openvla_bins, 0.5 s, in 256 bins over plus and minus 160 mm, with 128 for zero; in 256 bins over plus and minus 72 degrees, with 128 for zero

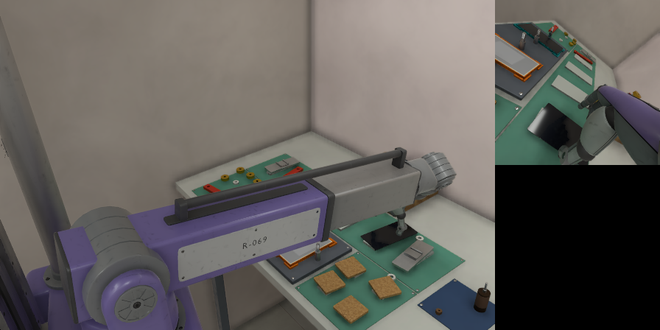R 361 145 1137, 7 87 49, -42 -42 80, 47, tips 15 2 122, 15 93 122, 7 36 87, -9 31 78, -19 32 70. Base. Camera 766, -7 -86 -50

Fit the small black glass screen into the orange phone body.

132 129 127 129 128 128 129 128 128 128 128 128 128 128 128 128 128 128 128 128 128 128 128 128 128
